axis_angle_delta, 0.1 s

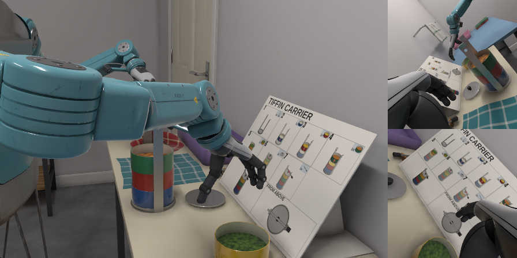R 577 -98 914, -1 0 -100, 87 49 0, 96, tips 15 -24 116, 21 117 117, 4 119 118. L 399 385 986, 15 -21 -97, -54 80 -26, 60, tips 15 -9 125, 21 -84 125, 4 -84 125. Base. Camera 439 -757 1232, 9 96 -27, 100 -9 2

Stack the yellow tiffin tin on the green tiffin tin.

right position: 1.6 -2.3 -1.7; rotation: -0.47 -0.83 -0.29 0.3; thumb: -0.1 0.0 0.0; index: 0.0 0.0 0.0; middle: 0.0 0.0 0.0
left position: 0.0 0.0 0.0; gripper: 6.1; thumb: 0.0 0.0 0.0; index: 0.0 0.0 0.0; middle: 0.0 0.0 0.0
base: 0.0 0.0 0.0
